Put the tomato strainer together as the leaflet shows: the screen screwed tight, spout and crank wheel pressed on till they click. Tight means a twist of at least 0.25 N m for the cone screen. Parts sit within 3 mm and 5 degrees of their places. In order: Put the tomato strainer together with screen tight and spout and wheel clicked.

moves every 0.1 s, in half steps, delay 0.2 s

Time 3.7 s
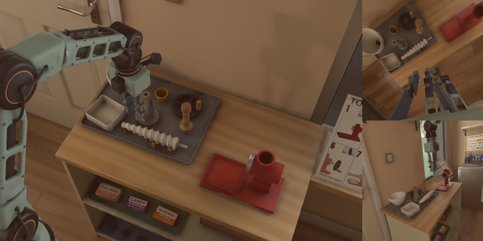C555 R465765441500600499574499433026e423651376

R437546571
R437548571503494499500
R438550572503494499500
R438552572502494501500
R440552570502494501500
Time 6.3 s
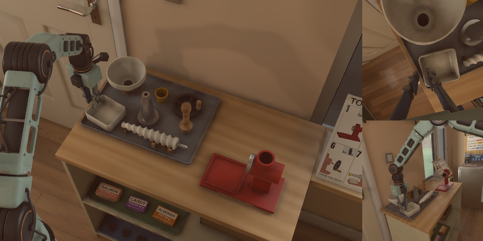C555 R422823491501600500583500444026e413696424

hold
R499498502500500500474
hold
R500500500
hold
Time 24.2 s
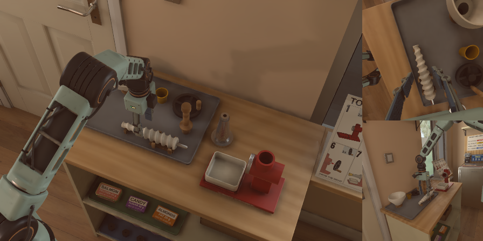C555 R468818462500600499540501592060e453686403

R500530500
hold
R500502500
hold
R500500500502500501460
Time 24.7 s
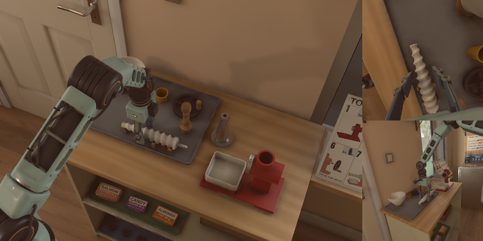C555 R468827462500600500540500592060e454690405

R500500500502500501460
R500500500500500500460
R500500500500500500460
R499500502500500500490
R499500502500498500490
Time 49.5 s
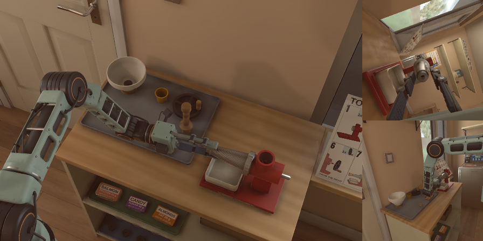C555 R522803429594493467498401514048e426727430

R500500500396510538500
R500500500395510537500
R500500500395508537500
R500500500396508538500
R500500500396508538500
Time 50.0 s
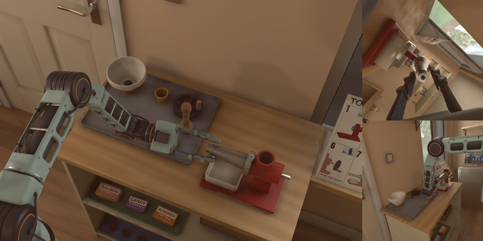C555 R522803429594493466526451583048e429727429

R500500500396508538500
R500500500396508538500
R500500500397508536500
R500500500407508533478e509500497
R500500500454504517500
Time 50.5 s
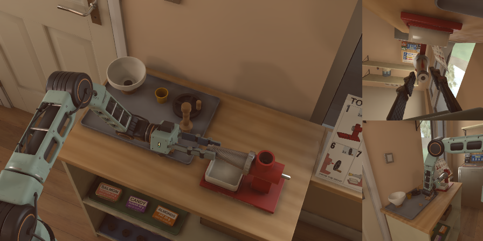C555 R522803429594493466533550580048e430726429

R502500501509500497500
R500500500555494480500
R500498500585492469500
R500500500597492465500
R501500498600492464500
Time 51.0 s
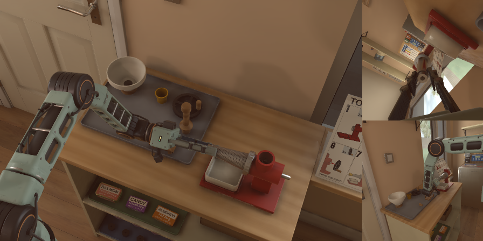C555 R522803429594493466529569567034e430726428

R503500499600492464490e500498500
R503500499600488464500
R503500499597486465500
R502500501597486465500
R502500501599486462500
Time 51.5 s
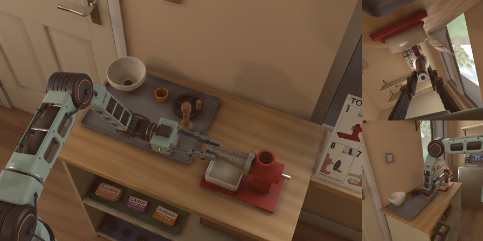C555 R522803429593493464532468589033e429727429

R502500501598486461500e493506503
R503500502595488461500
R503500502596488459500
R503498499599488459500
R503498499596490459500
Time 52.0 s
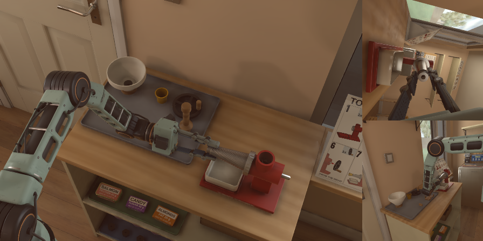C555 R522803429594495465508407535034e428726429

R502498497583494465500
R502498497565496472500
R504500498552496478500e500508500
R502500497540498481500
R504500498525500488500
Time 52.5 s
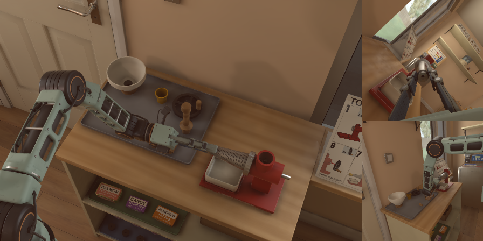C555 R522803429594495467480411458033e425726430

R504500498511500495500
hold
hold
R500500500500500500500
hold
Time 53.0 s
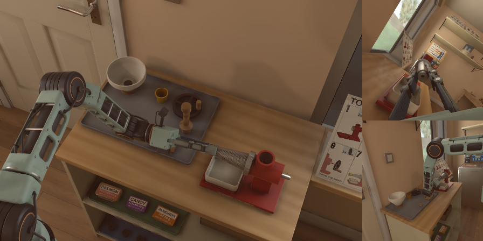C555 R522803429594493467474423442033e425728430

hold
hold
R501500498500500500515
hold
hold
hold
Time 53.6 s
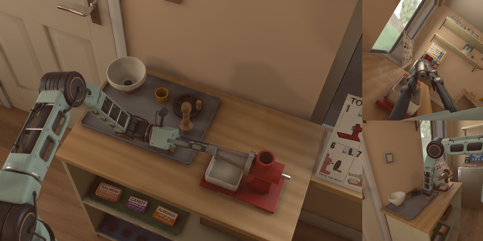C555 R522803429594493467474423442037e425728430

R499502502
R480500508501500498500
R456500518
R435500528507504507500
R426500534517506517500
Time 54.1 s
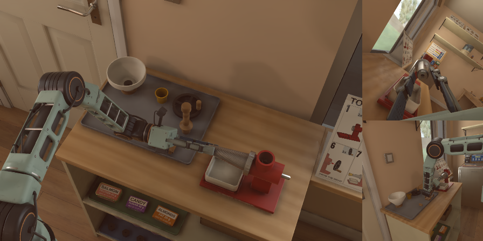C555 R518803431594492467473423442048e422728431

R425498538524508521500
R424496543527510524500
R427492549526510525500
R432486553526508525520
R440482558526510525500e507442483
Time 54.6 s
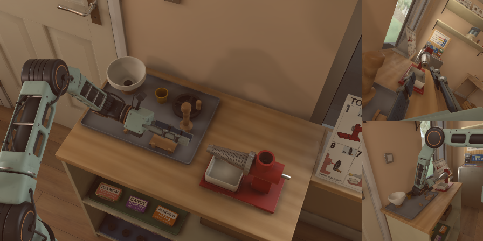C555 R500802440591515462482431430048e417716430

R448478564526510525500e512450482
R461472568527510524500e515456481
R469466573527508524500
R475470578526508525500
R476476581526508525500
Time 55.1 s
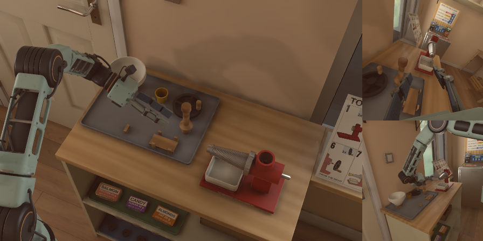C555 R485796458581544462489447416068e418701425

R475486582527508524500
R475494582527508524500
R476506583526508525500
R478518582526508525500
R479530580527508524500
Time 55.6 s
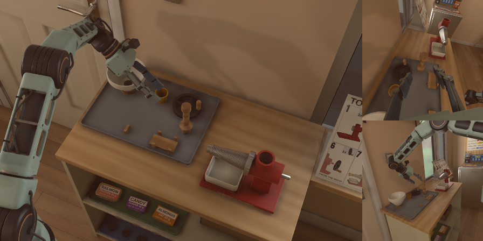C555 R478791480565570470492468406068e423699424

R484540576527508524500
R493556566527506524500
R505570549527506524500
R511568530525506520500
R514558515520506516500
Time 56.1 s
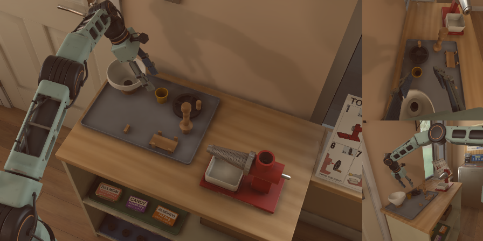C555 R474804500542590487488491401068e430714427

R509536504512504511500
R506516499
hold
hold
hold
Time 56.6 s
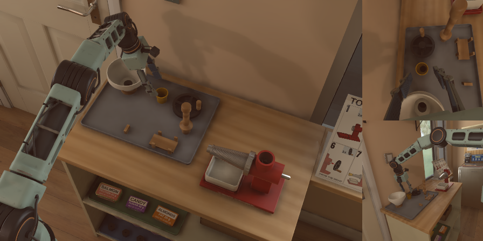C555 R476812502535594494485499401068e435715426

hold
hold
R500502500
hold
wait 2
R507516500502498501500
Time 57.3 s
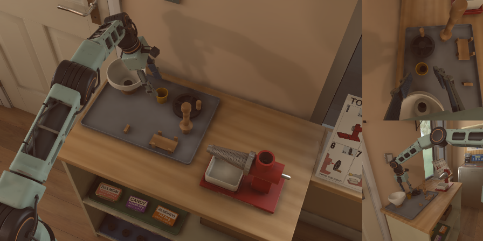C555 R476812502535594494485500401068e435715425

R514532500
R518544498502500501500
R517546500
R514540500
R512532501
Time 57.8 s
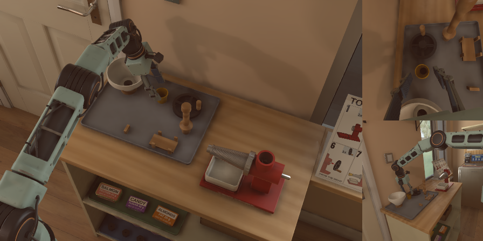C555 R479819502534594495486500401068e436719426

R507518500
hold
hold
R500500500500500500460
R500500500500500500460
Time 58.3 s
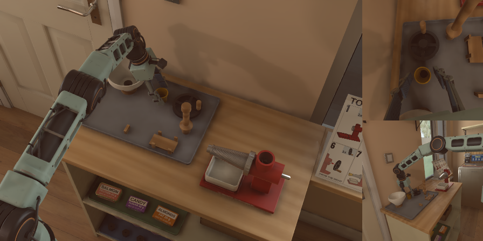C555 R481825502534594496486501401068e437725426

R498500499500500500460
R500500500500500500460
R500500500500500500490
R500500500500500500490
R500500500500500500490
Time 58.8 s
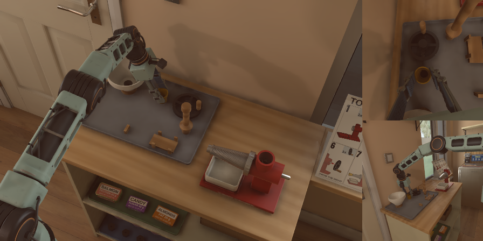C555 R481825502534594496486501401045e437725426

hold
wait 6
R499498502
hold
hold
hold
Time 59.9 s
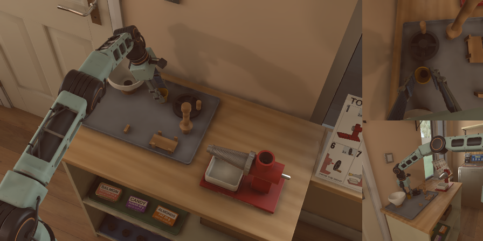C555 R481825502534594496486501401045e437725426

R499480497497498498500
R499458494491496492500
R499444487484492484500e482482505
R500446476478488480500
R500450461474486475500
R498458450474488475500
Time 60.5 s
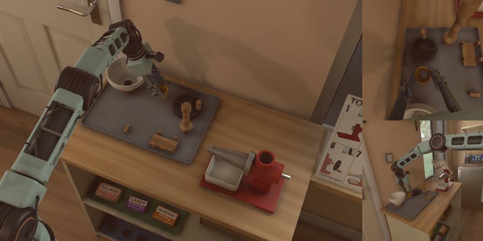C555 R481816500542590490490493401045e434720427

R498468440474488475500
R499478438474488475500
R498484436474488475500
R497488437474488475500
R498492436473488476500
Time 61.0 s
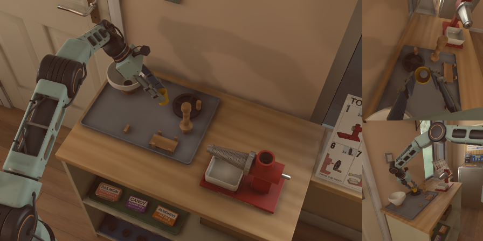C555 R481807486563574477499471404045e424708427

R497496434474488475500
R499498434472488473500
R503496436472488473500
R509496438474488475500
R514498437475488476500
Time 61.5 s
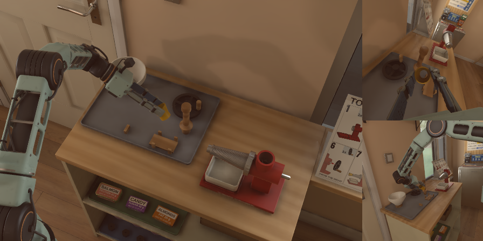C555 R480805470580553472502451413045e416706427

R519498438475488476500e481516506
R524498441474488475500
R532498447474488475500
R537498450474486475500
R542496454474486475500
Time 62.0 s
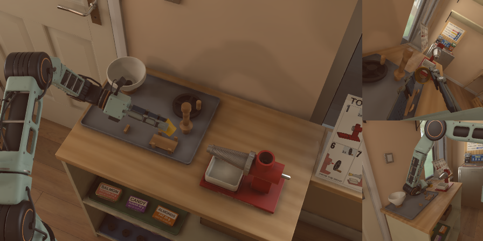C555 R485804453593525473498432427045e408709429

R547496457474488475500
R551498462475488476500
R552498468477488477500
R547498474480488479500
R541498480484492484500
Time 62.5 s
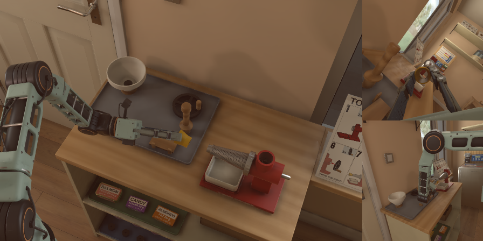C555 R497803441598497483488417445045e405722432

R525500488491496492500
hold
hold
hold
R501500498492500504500
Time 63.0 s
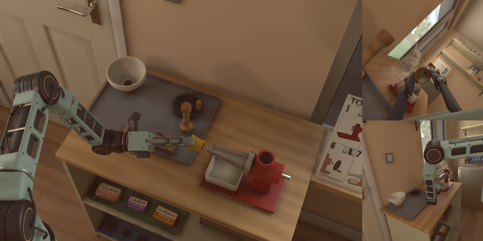C555 R506803436598484490481413454045e407732432

R502498497484500509500
R504498498478500511500
R504498498473500511500
R504498498470500511500
R504498498469500513500
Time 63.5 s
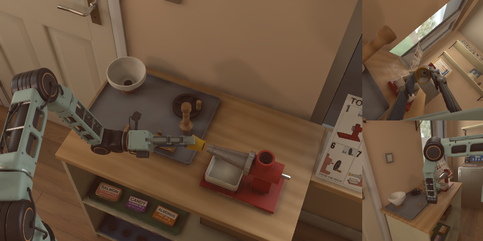C555 R506803436599488492486408463045e407728432

R505498496468500514500
R505498496469500513500
R505498496469500513500
R504498498472500512500
R502498497479500510500
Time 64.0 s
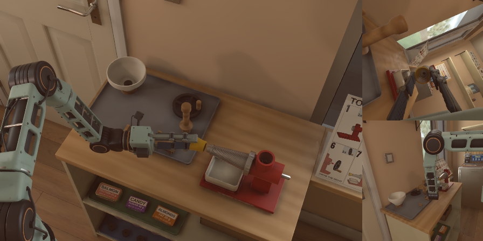C555 R507802435600498494497400491045e407721431

R504498498485500507500
R511500495492500504500
R515500493
R511500495508500496500
R507500497518500491500
